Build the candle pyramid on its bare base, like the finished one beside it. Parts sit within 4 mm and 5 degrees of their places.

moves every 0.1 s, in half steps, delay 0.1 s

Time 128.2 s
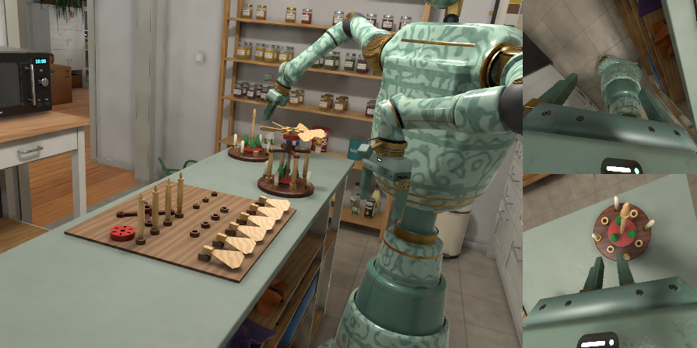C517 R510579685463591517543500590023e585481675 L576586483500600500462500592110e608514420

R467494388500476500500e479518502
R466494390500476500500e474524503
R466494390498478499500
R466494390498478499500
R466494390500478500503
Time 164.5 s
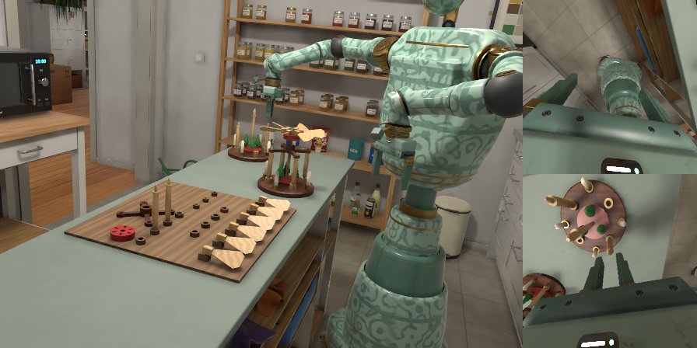C517 R516581710499600500527500596023e584502724 L596586535500600500462500592110e627514472

hold
hold
hold
B501501500
B503503500
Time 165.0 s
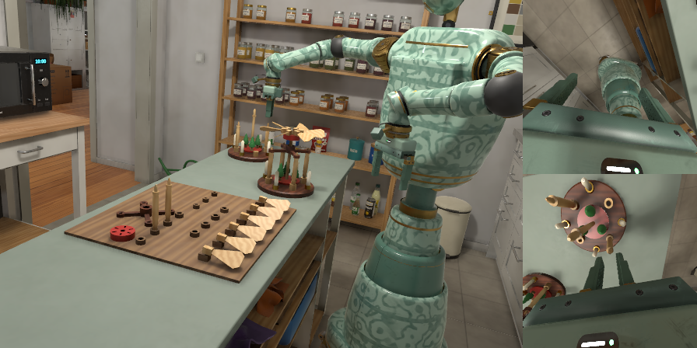C517 R516581710499600500527500596023e584502724 L596586535500600500462500592110e627514472

B506506500
B510510500
B514514501
B517518501
B520521501
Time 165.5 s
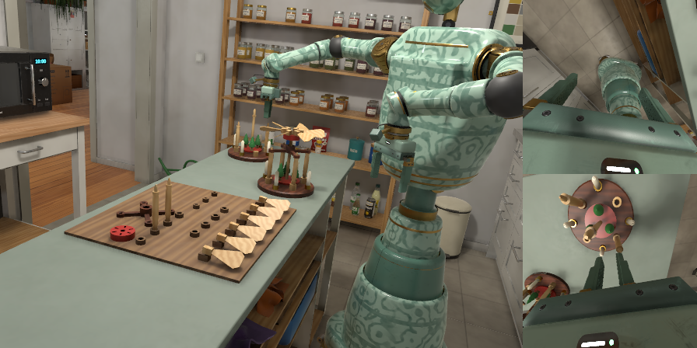C517 R513581704499600500527500596023e582502719 L593586529500600500462500592110e625514467

B523524500
B526526500
B528529500
B530531501
B532533501
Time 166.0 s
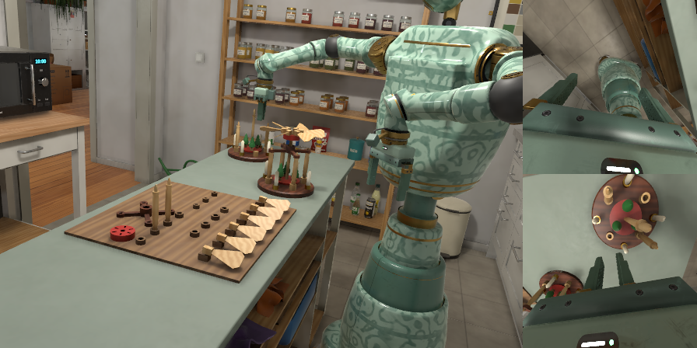C517 R506581686499600500527500596023e575502702 L587586511500600500462500592110e619514450

B533533501
B534534501
B534535501
B534535501
B534535501
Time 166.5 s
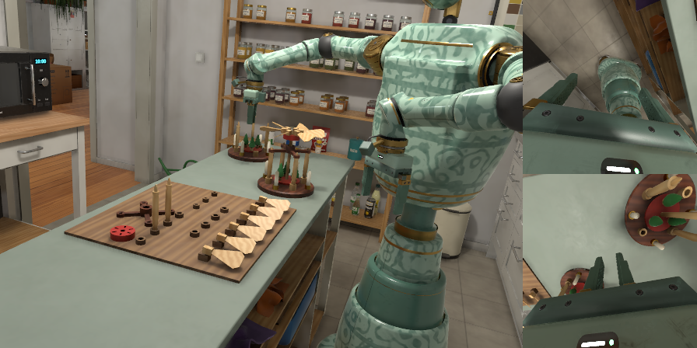C517 R497581662499600500527500596023e565502679 L578586488500600500461500592110e611514427

B533534501
B532532501
B530530501
B528529501
B525527500
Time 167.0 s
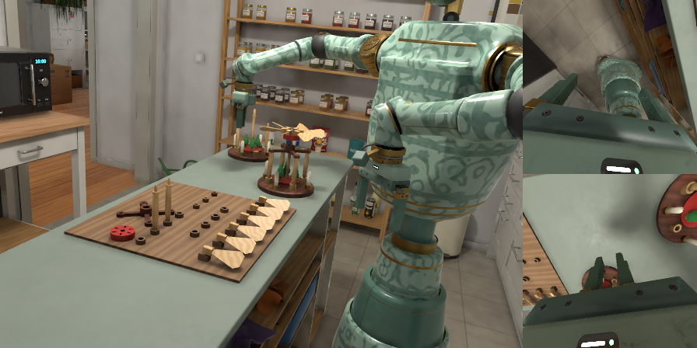C517 R487581640499600500526500596023e556502656 L569586465500600500461500592110e602514405

B523524500
B520521500
B517518501
B514514501
B511510500
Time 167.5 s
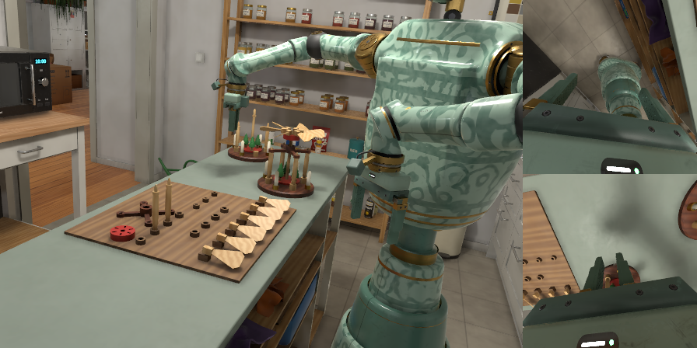C517 R482581625499600500526500597023e550502641 L564587451500600500461500592110e597514389

B507506500
hold
hold
hold
hold
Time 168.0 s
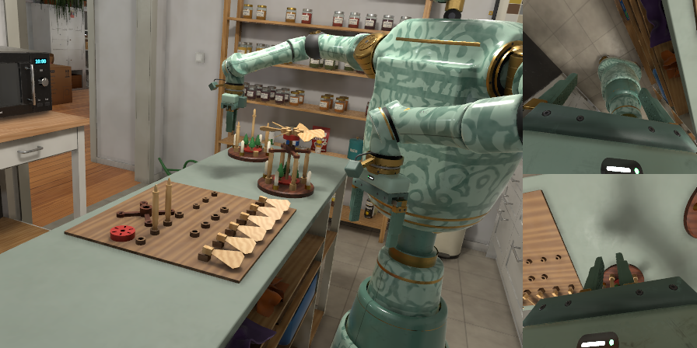C517 R481581622499600500526500597023e548502637 L563586448500600500461500592110e595514385

hold
R497492491
R494484479501498502500
R485486452501494504500
R475492424502490507500
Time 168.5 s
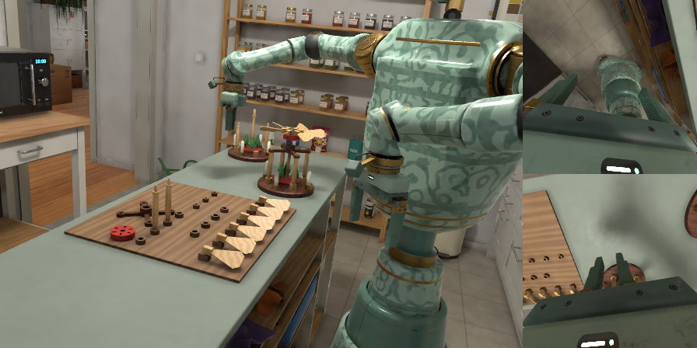C517 R479579619498600501525500597023e548502637 L563586448500600500461500592110e595514385

R467500402502488509500
R463504393501488511500
R465504387501488511500
R467502386501488511500
R469498386501486511500
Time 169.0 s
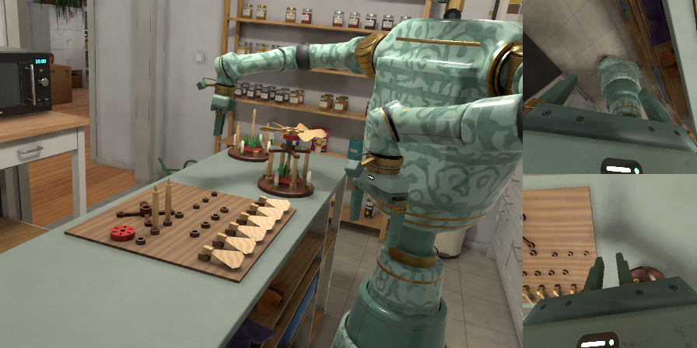C517 R471579593490599501515500599023e539512631 L563586448500600500461500592110e595514385

R471496387502486509503
R473492388502488509500
R474492386501490511500
R476490386499488510500
R476490386499488510500
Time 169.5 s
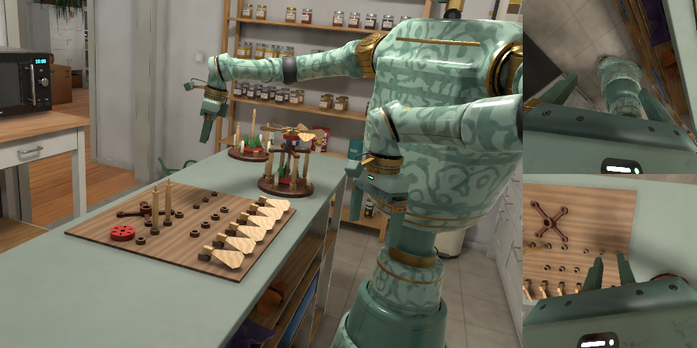C517 R463578564481598501504500600026e526523617 L562586448500600500461500592110e595514385

R474490386499488510500
R474492386499488510503
R474496386499488510500
R474498386499488510500
R471504387498486512500
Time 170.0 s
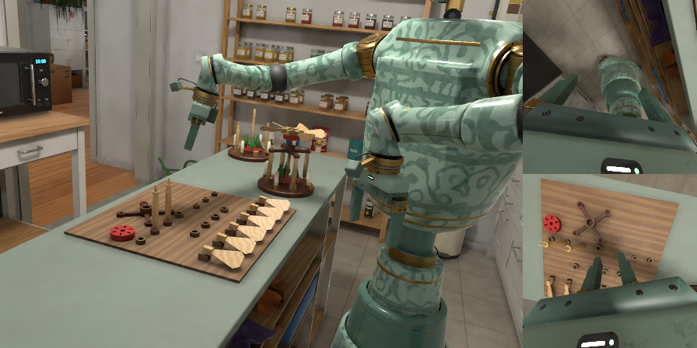C517 R457576534474596498493500600029e514530596 L562586448500600500461500592110e595514385

R469510388498486512500
R464520389498484512500
R463526393498484514500
R466532404496486513500
R470536418497488511500
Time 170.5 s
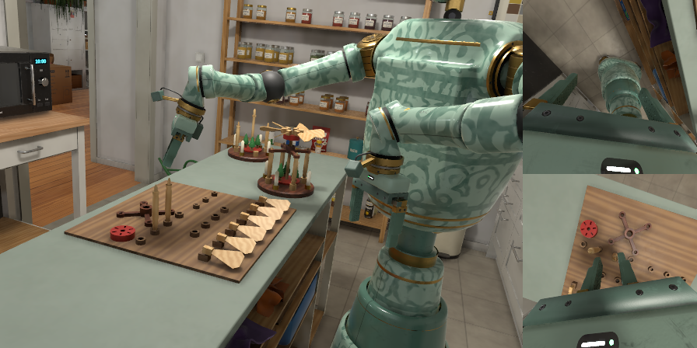C517 R448580505465593493480500598029e509533570 L562586448500600500461500592110e595514385

R479534446498490508500
R488528471
R496516493499498504500
hold
hold
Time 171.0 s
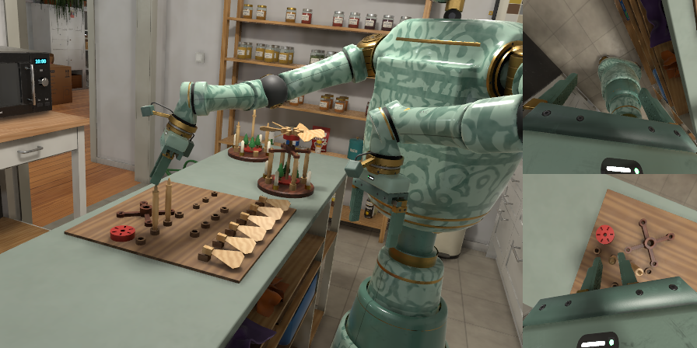C517 R444587495461591490475499597029e510535557 L562586448500600500461500592110e595514385

hold
R500500500
hold
R500504500
R500512500498500499500
R501524502
R501534502499500498500
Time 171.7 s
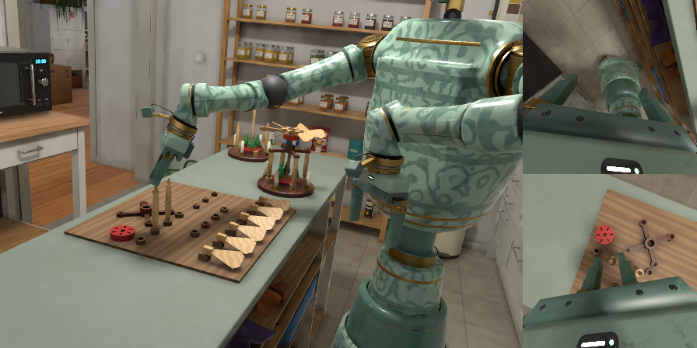C517 R444588495461591490475500597029e511536557 L563586448500600500461500592110e595514385

R502540501
R500542500
R499538502
R499528502
R502516501
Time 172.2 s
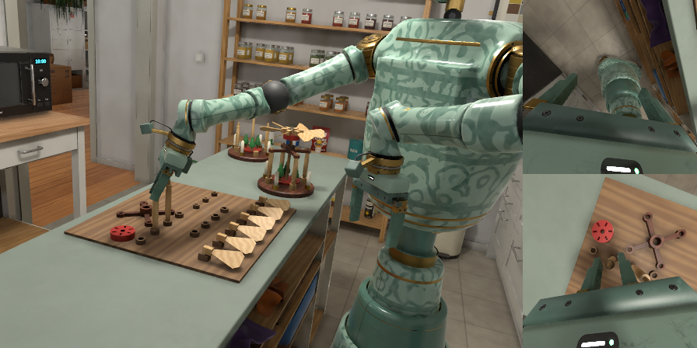C517 R444598495462592489475501597029e512539555 L562586448500600500461500592110e595514385

R502508501
hold
hold
R500500500500500500484
hold
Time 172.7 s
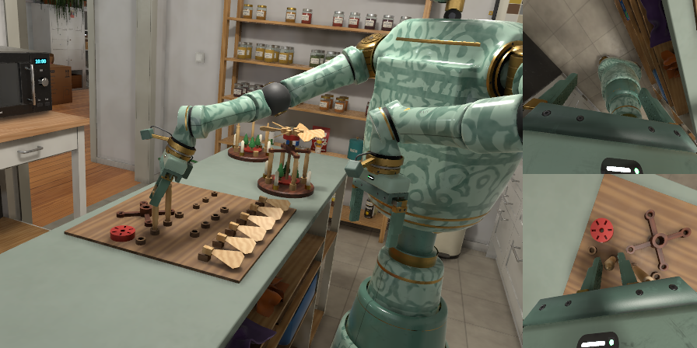C517 R444601495462592489475501597029e513540555 L562586448500600500461500592110e595514385

hold
hold
R502496501e496494505
R502486501500500500497
R499474502
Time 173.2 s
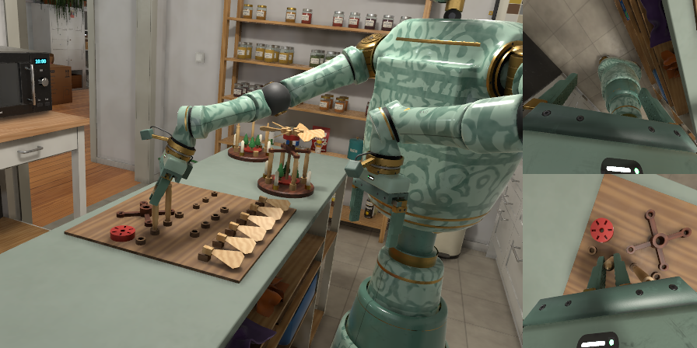C517 R444601495462592489475501597015e513539555 L562586448500600500461500592110e595514385

R498466508500502500500
R496464520500506500500
R490464547500512500500
R485466577500520500500
R482472601500528500500
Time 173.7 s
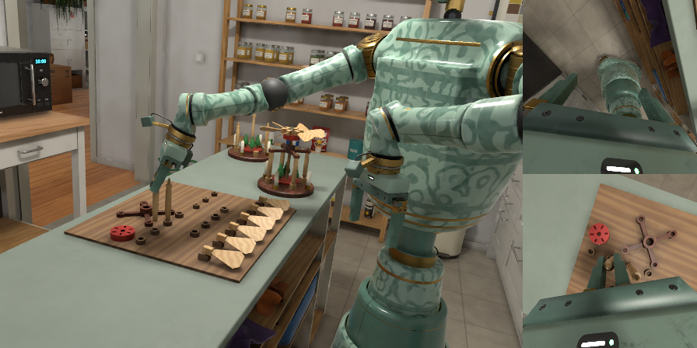C517 R443593499461592491479501598015e511537560 L563586448500600500461500592110e595514385

R483476612500532500500
R495482615500532500500e502490582
R507484617500532500500
R519488618500532500500
R523488618500532500500
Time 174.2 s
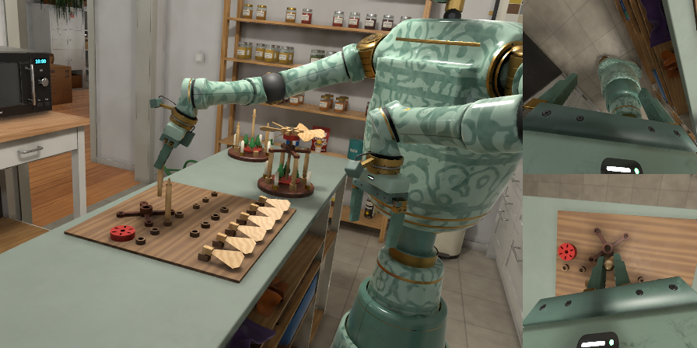C517 R440587528460591501506501600015e511535581 L562586448500600500461500592110e595514385

R530490617501534498500
R534492615501534498500
R537494613501532498500
R539494614500532500500
R541494613500532500500
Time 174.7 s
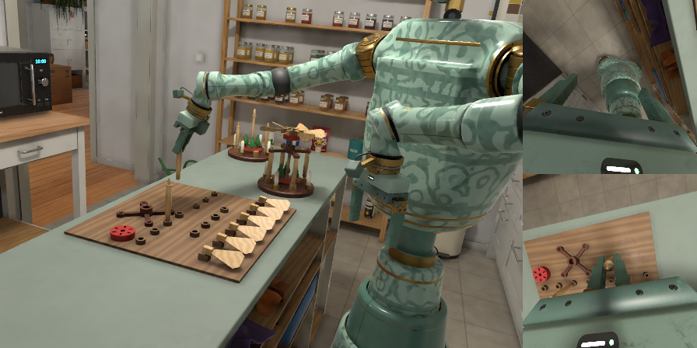C517 R448585558462592513535501594015e519532603 L562586448500600500461500592110e595514385

R544494611501530498500
R544494611501530498500
R546496612501532498500
R546496612500532500500
R546496612500532500500
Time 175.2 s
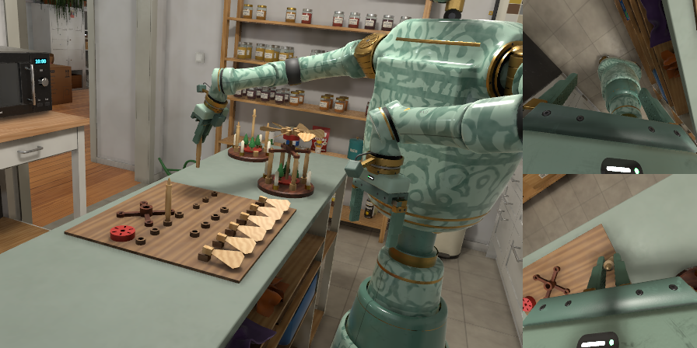C517 R459583587467592523559501581015e531523622 L562586448500600500461500592110e595514385

R546496612500532500500
R546496610501530498500
R547498608501530498500
R548498611500532500500
R549500609500532500500
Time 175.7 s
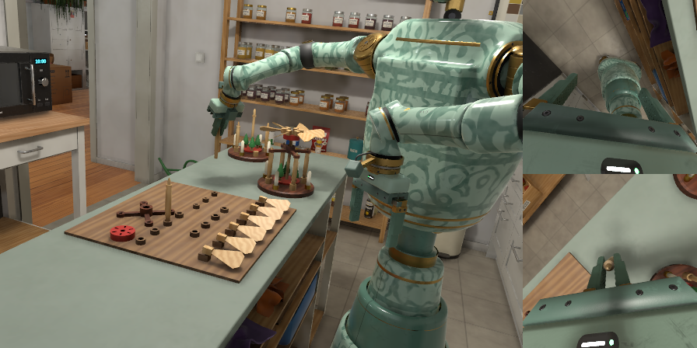C517 R471583616475592531579501561015e543509634 L563586448500600500461500592110e595514385

R549500609500530500500
R549502609501530498500
R549502609501532498500
R551506607502532501500
R551506607502530501500e523482507
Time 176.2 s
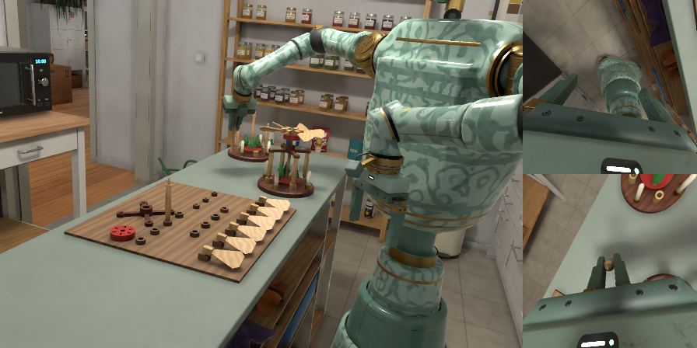C517 R483583644485592537593500536015e552496638 L563586448500600500461500592110e595514385

R551508607500530500500e519488506
R552510605500532500500
R552512605500532500500
R551514603500530500500
R545516593500526500500
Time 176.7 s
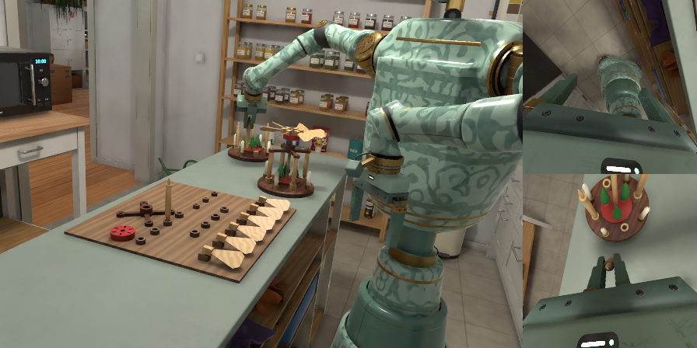C517 R497586672496592540600500509015e556492639 L563586448500600500461500592110e595514385

R539518580502522501500
R527516556502516501500
R516514532500510500500
R507510512
hold
